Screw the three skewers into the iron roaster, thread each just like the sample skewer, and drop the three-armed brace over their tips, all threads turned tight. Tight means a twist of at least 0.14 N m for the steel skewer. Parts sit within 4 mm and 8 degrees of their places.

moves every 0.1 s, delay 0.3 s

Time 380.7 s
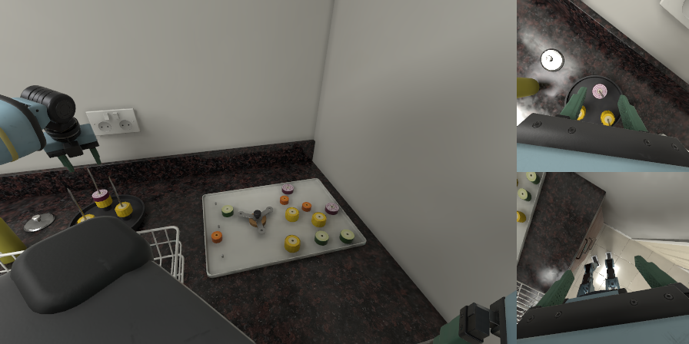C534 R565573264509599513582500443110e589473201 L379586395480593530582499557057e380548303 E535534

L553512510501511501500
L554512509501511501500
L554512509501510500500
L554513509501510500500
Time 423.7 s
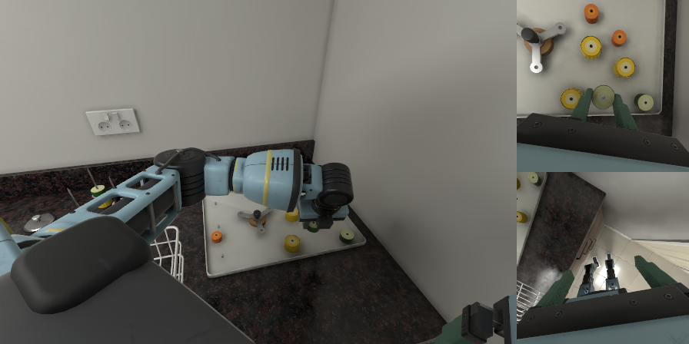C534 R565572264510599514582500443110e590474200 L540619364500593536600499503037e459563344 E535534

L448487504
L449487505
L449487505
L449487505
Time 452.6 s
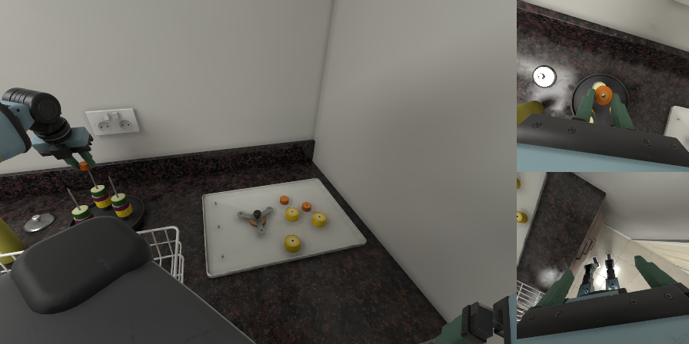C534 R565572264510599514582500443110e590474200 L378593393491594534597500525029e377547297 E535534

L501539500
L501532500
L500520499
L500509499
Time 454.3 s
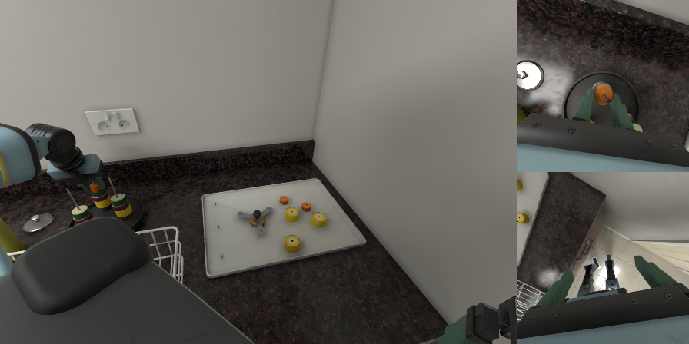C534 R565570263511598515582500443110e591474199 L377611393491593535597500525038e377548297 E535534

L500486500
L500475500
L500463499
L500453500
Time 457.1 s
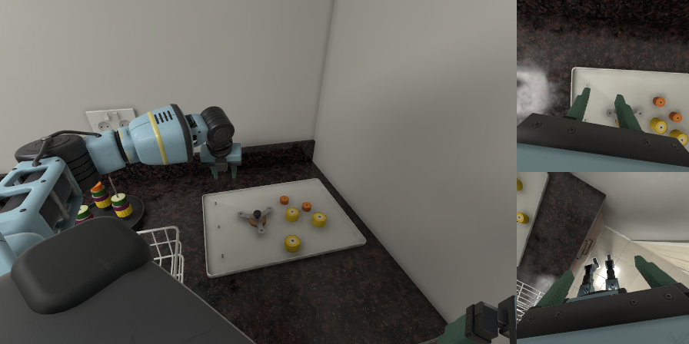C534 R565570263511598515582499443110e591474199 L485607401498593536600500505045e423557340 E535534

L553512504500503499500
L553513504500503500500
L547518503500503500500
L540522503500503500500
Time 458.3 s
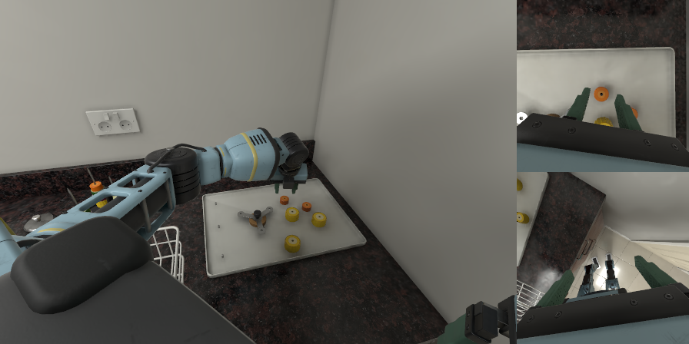C534 R565570263511598515582499443110e591474199 L529624405501593536600500497045e463565344 E535534

L500513500
L500524499
L501525499
L500517500
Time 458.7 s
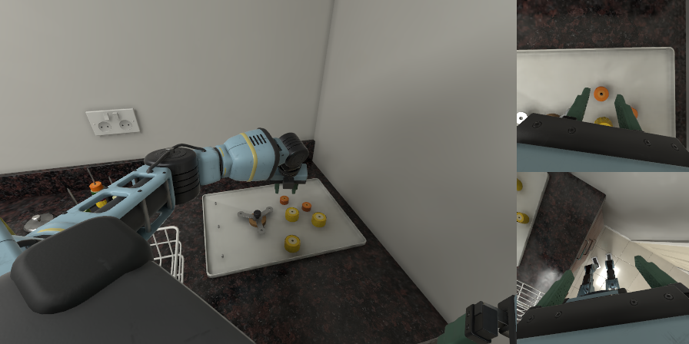C534 R565570263511598515582500443110e591474199 L529626405501593536600500497045e464566344 E535534

L500510500
hold
hold
hold
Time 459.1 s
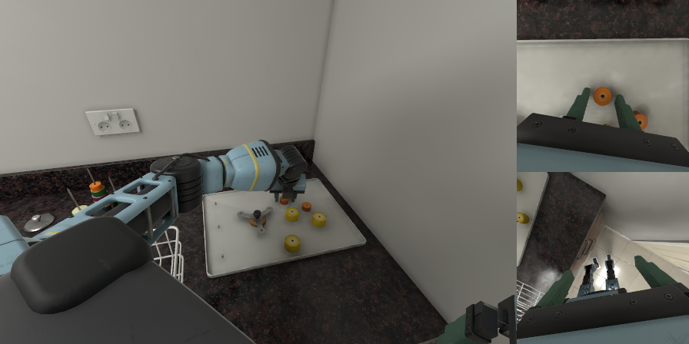C534 R565570263511598515582500443110e591474199 L529635405501593536600500497045e465570342 E535534

hold
L500500500500500500460
L500500500500500500460
L500500500500500500460
hold
L499492500
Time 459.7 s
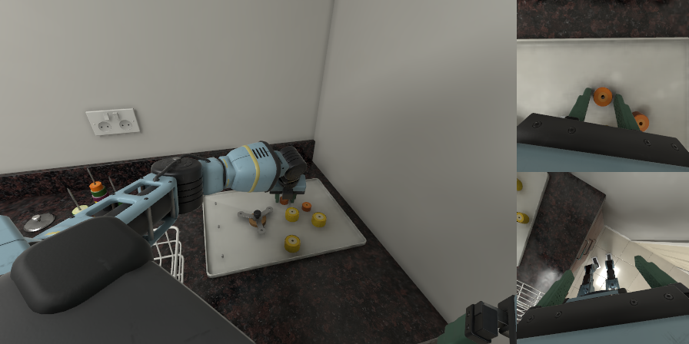C534 R565570263511598515582500443110e591474199 L529635405501593536600500497030e465570342 E535534

L498478499
L489467498
L473466494e463481506
L459472491500500500500
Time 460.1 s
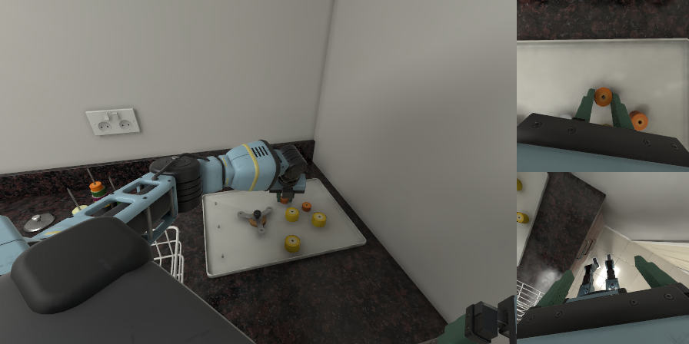C534 R565570263511598515582500443110e591474199 L528630404501593536600500497030e463568343 E535534

L452479490
L449484490
L449485489
L448485488
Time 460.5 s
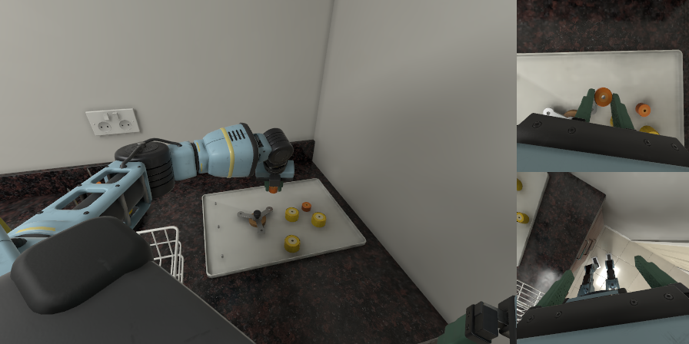C534 R565570263511598515582500443110e591474199 L510617401502593537600500497030e444561344 E535534

L449485489
L449485489
L449485489
L449485490
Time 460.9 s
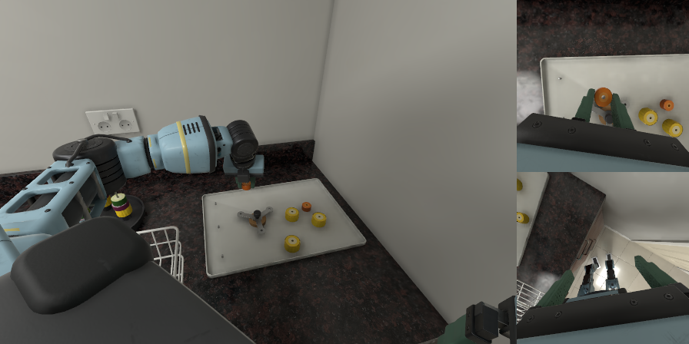C534 R565570263511598515582500443110e591474199 L491611397502593536600500497030e422557339 E535534

L449484490
L449484489
L449485489
L450485489
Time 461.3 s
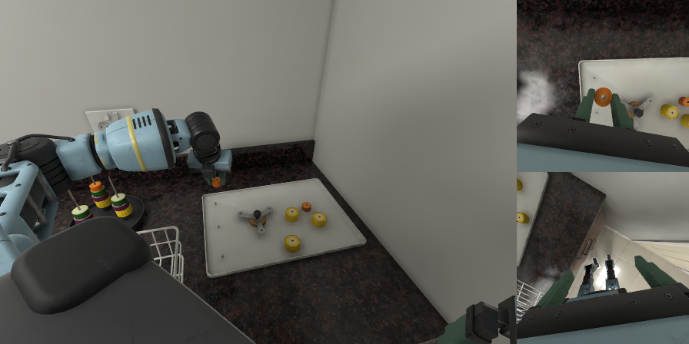C534 R565570263511598515582500443110e591474199 L468604392502593536600500497030e403553329 E535534

L450485489
L450484490
L450484490
L449485490e478496465
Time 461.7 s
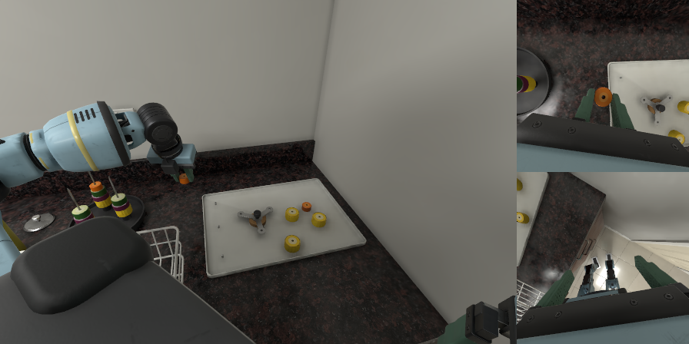C534 R565570263511598515582500443110e591474199 L443596387502593536600499497030e388549315 E535534

L449485490
L450485489
L450484489500500501500
L453487491
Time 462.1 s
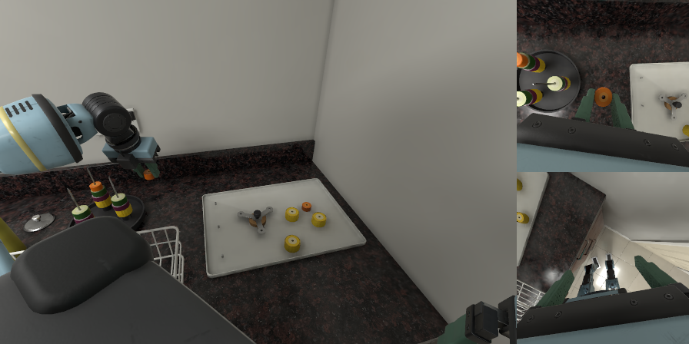C534 R565570263511598515582500443110e591474199 L420590382502593536600499497030e378546300 E535534

L459492492
L470501494
L484510497e497504490
L495512499
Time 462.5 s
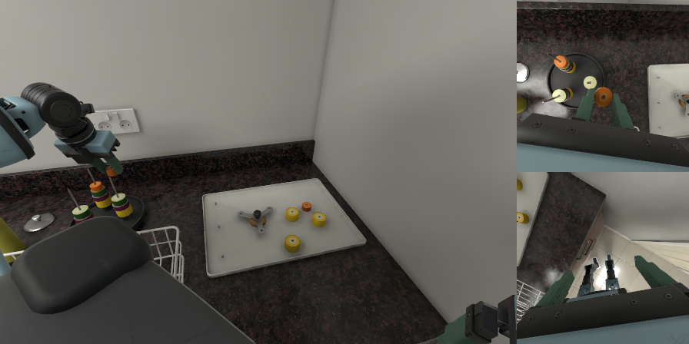C534 R565570263511598515582500443110e591474199 L403585379501593536600500497030e373545288 E535534

hold
hold
hold
hold
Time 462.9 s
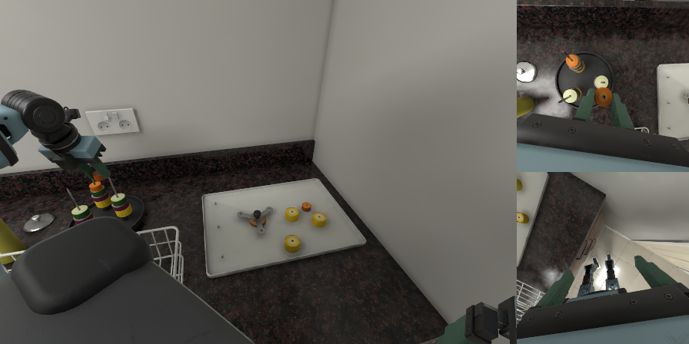C534 R565570263511598515582500443110e591474199 L399589377501593536600500497030e373545285 E535534

hold
L500502510
L500504519
L500508516
L500512508
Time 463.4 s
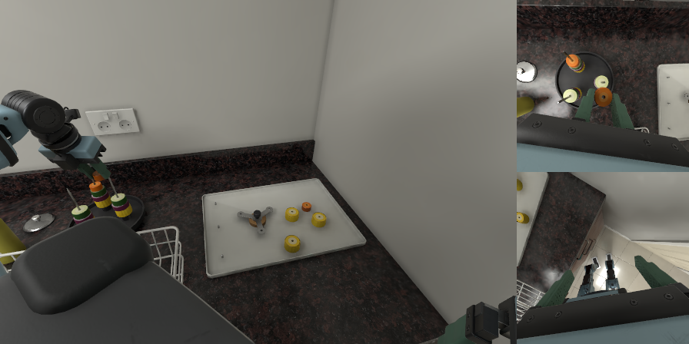C534 R565570263511598515582500443110e591474199 L398589379501593536600500497030e373546286 E535534

L500517502
L500524500
L500534499
L500540499
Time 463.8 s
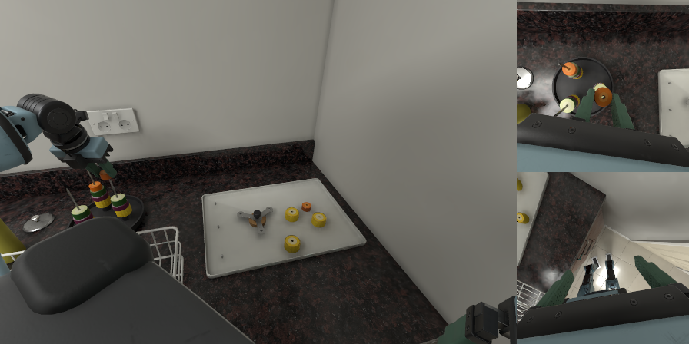C534 R565570263511598515582500443110e591474199 L399594384501593536600500497030e374546290 E535534

L500533500
L499521500
L500509499
hold
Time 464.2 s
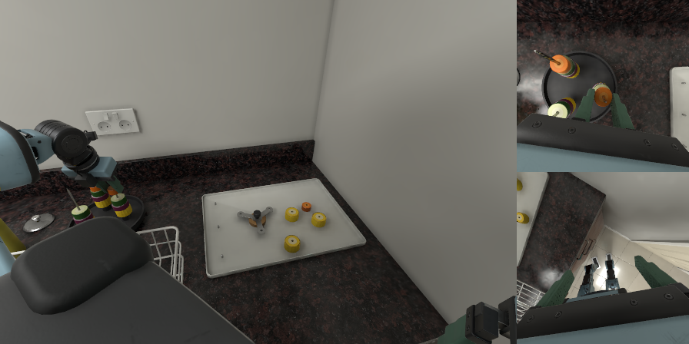C534 R565570263511598515582500443110e591474199 L399609383501593536600500497030e374546291 E535534

L500501499500500500500
hold
hold
R499496499501500500500e505502497 L500500500500500500500
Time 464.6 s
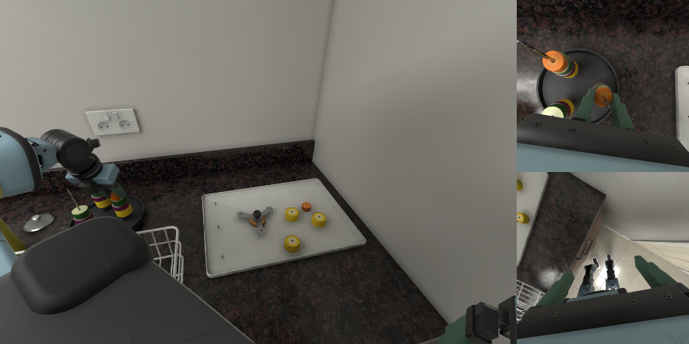C534 R565570263511598515582500443110e591474199 L399611383501593537600500497030e374546291 E535534

Re505502496
hold
hold
L500500500500500500516
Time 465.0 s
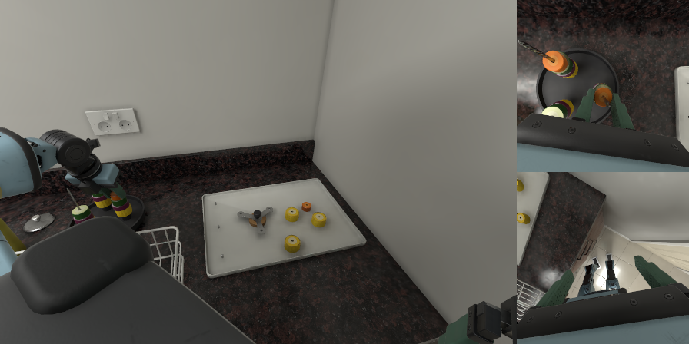C534 R565569263511598516582500443110e592474198 L399611383501593537600500497030e374546291 E535534

hold
hold
hold
L500493500499500500500
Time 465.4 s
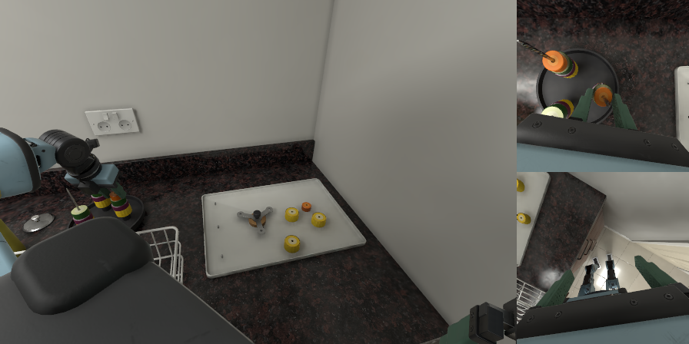C534 R565569263511598516582500443110e592474198 L399611383501593537600500497046e374545290 E535534

L499481500
L499469500
L500458500
L503453500
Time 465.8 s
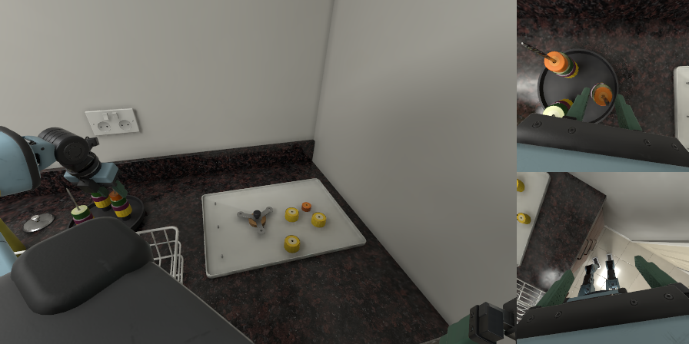C534 R565569263511598516582500443110e592474198 L398605383501593536600500497046e374545290 E535534

L509456501e502501506
L519469502
L534488504499499500500
L546503505
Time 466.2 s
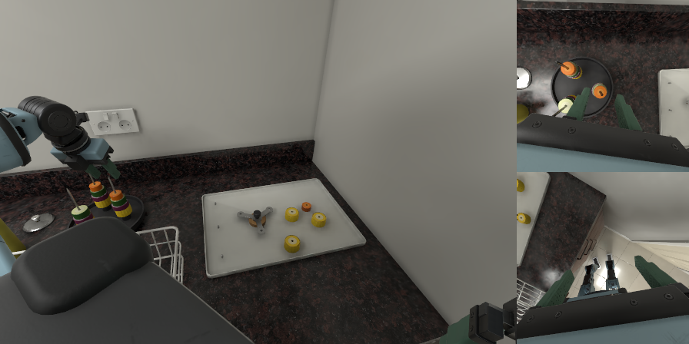C534 R565569263511598516582500443110e592474198 L401586384502593536600499497046e374544290 E535534

L551510505500499500500
L551512504501498500500
L551513504500498500500
L552513504
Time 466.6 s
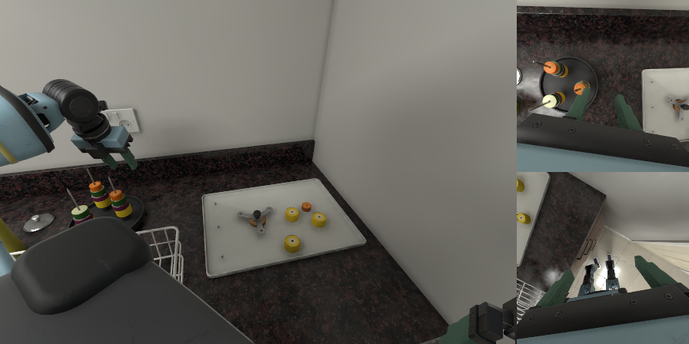C534 R565569263511598516582500443110e592474198 L421587385501593536600500498046e378545299 E535534

L552513505500499500500
L551512505500499500500
L551512505500499500500
L551513505500499500500
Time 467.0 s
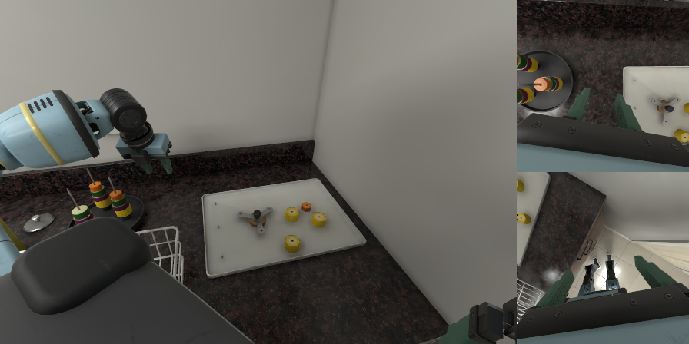C534 R565569263511598516582500443110e592474198 L444593387500593536600500501046e386548313 E535534

L551513504500498500500e533508530
L551512504e536507529
L552511505500499500500e538508527
L552513505500499500500e541509525
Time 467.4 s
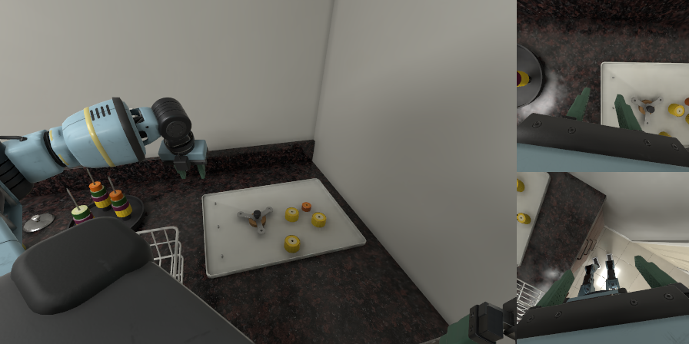C534 R565569263511598516582500443110e592474198 L467599389499593536600500503046e400552327 E535534

L552512505
L551512505500498500500
L551513505500498500500
L551513505
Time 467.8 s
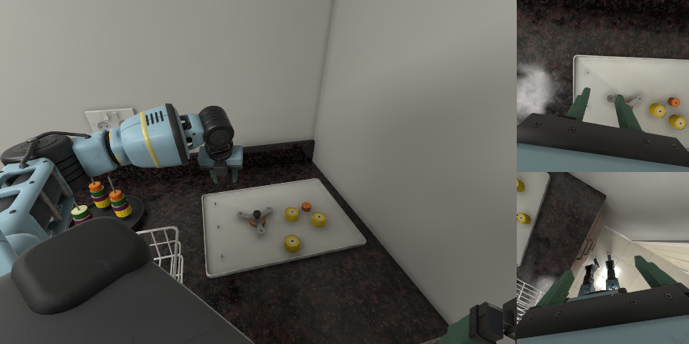C534 R565569263511598516582500443110e592474198 L487603391498593536600500504046e418556338 E535534

L551513504500499499500
L551512504500498499500
L552512505
L552512505501499500500
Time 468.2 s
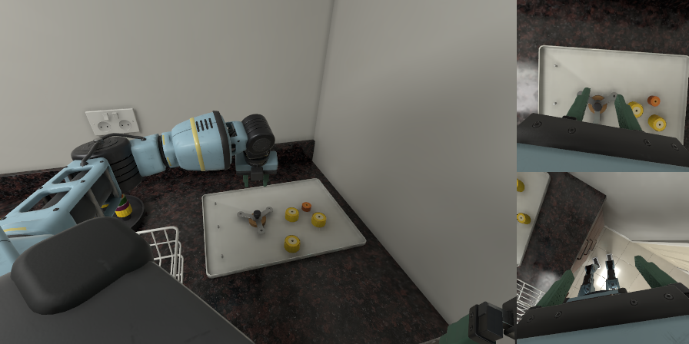C534 R565569263511598516582500443110e592474198 L512609393498594535600500507046e439560344 E535534

L552512505501499500500
L549514505501499500500
L543520504500499500500
L532523503
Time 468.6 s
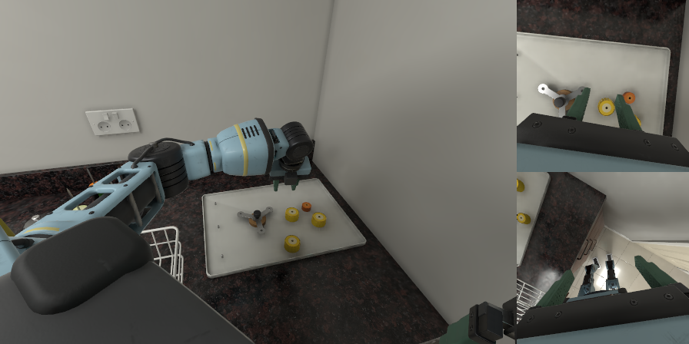C534 R565569263511598516582500443110e592474198 L532614395497593535600500509046e463563344 E535534

L516521502
L505515501501500499500
L500508501
hold
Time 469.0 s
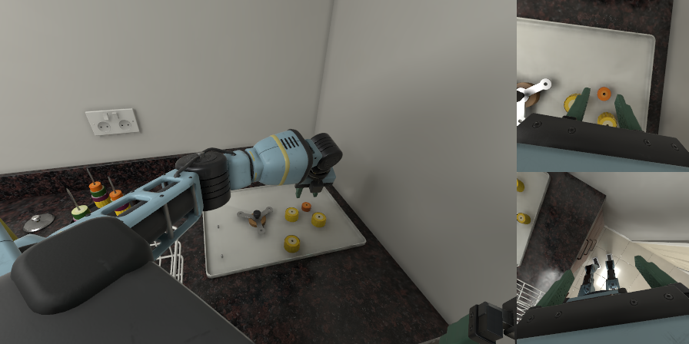C534 R565569263511598516582500443110e592474198 L546623396496594535599501510046e480566339 E535534

hold
hold
hold
hold
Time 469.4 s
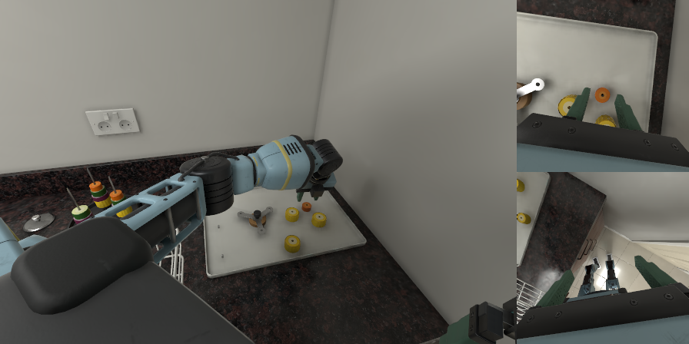C534 R565569263511598516582500443110e592474198 L546625396497593536599500510046e481567339 E535534

hold
hold
L499501499
L499502499
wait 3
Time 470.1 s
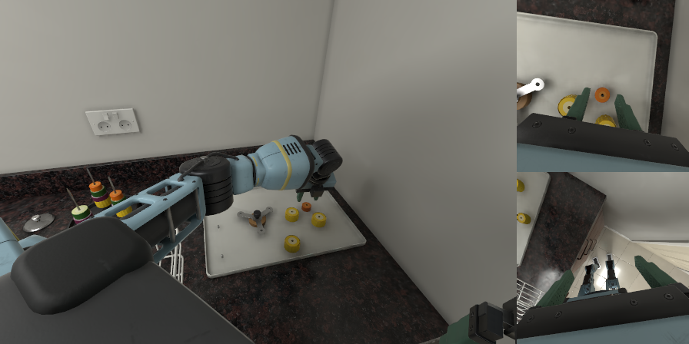C534 R565569263511598516582500443110e592474198 L546626396497593536599500510046e480567339 E535534

L501512499
L501524498e505507496
L501525498e506508496
L501517500e504507497
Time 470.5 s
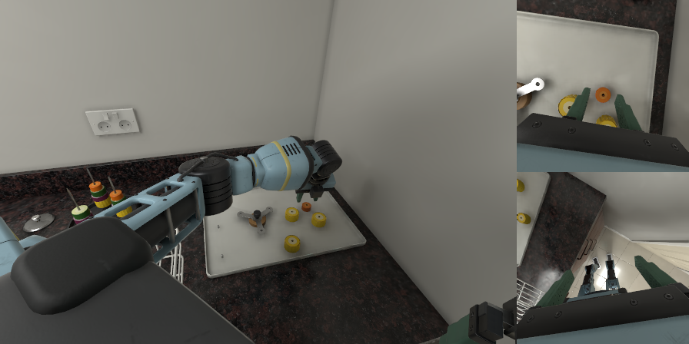C534 R565569263511598516582500443110e592474198 L546629396497593536599500510046e481568339 E535534

L500511499
L500503500
hold
hold
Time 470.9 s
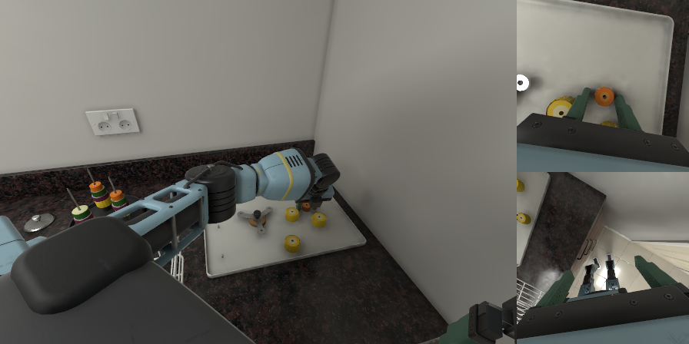C534 R565569263511598516582500443110e592474198 L546635395496593536599500510046e482571337 E535534

hold
L500502501500500500460
L500502501500500500460
L500502500500500500460
hold
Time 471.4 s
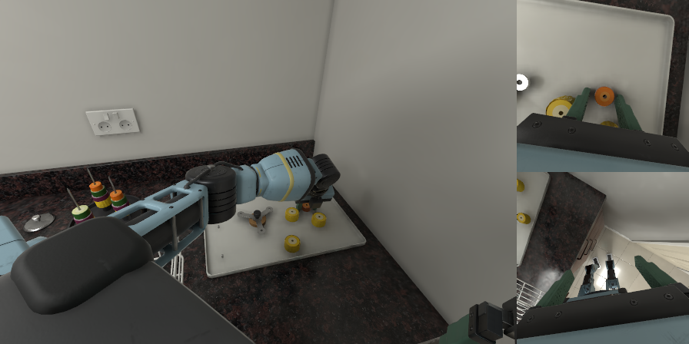C534 R565569263511598516582500443110e592474198 L546635396496593536599500510033e483571337 E535534

L500494500
L499479500
L489467499
L472467495
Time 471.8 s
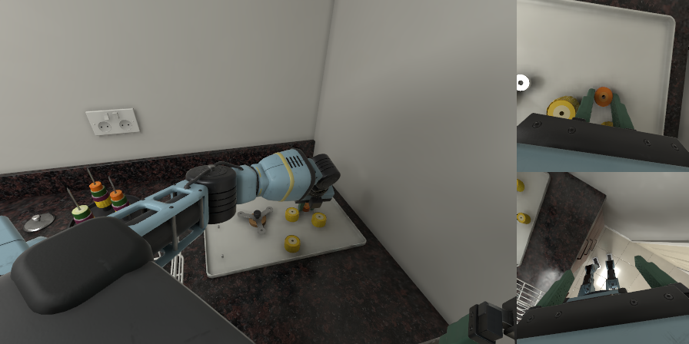C534 R565569263511598515582500443110e592474198 L546634395496593535599501510029e482571337 E535534

L458475492500499500500
L451482491
L447487490499499500500
L447488489
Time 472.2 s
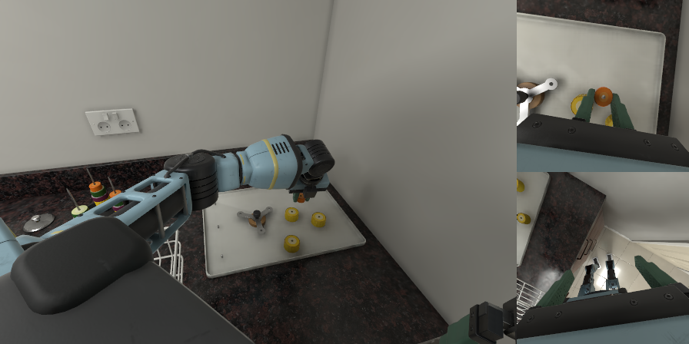C534 R565569263511598516582500443110e592474198 L533621393496593537599500511029e467566343 E535534

L447488489499499500500
L447488490e448489494
L447489490499499501500
L448488490499498501500
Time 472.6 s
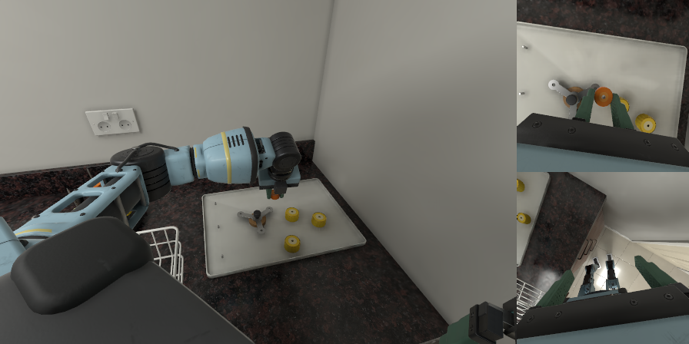C534 R565569263511598516582500443110e592474198 L510615389496593536599499512029e442564344 E535534

L448489489
L447488490500499500500
L447488490
L448488490
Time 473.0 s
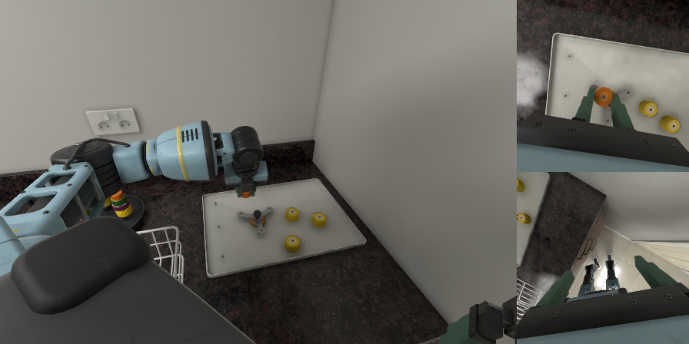C534 R565569263511598516582500443110e592474198 L490611385495593535599500514029e420559338 E535534

L449488490500499501500
L449488490
L448488490499499500500
L448488490499499500500
